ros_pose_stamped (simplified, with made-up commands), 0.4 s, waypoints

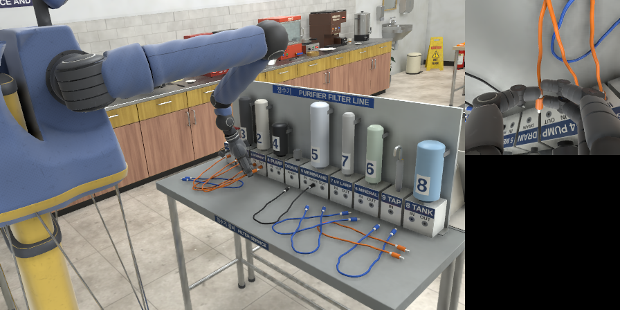R 740 -24 72, 31 -14 -94, 48 87 3, 1, tips 0 -15 159, 15 6 160, -15 11 160. Camera -224 -1323 788, 52 77 -36, 81 -59 -8
pose: {position: {x: 0.7395, y: -0.0235, z: 0.0717}, orientation: {x: 0.249, y: 0.953, z: -0.029, w: 0.169}}
gripper: {position: 0.0005}
thumb: {thumb_x: 0.0000, thumb_y: -0.0146, thumb_z: 0.1586}
index: {index_x: 0.0152, index_y: 0.0059, index_z: 0.1605}
middle: {middle_x: -0.0152, middle_y: 0.0109, middle_z: 0.1598}

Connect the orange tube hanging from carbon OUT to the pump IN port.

pose: {position: {x: 0.7925, y: -0.0226, z: 0.0622}, orientation: {x: 0.024, y: 0.993, z: 0.006, w: 0.114}}
gripper: {position: 0.0000}
thumb: {thumb_x: 0.0000, thumb_y: -0.0060, thumb_z: 0.1540}
index: {index_x: 0.0152, index_y: -0.0016, index_z: 0.1565}
middle: {middle_x: -0.0152, middle_y: 0.0048, middle_z: 0.1568}
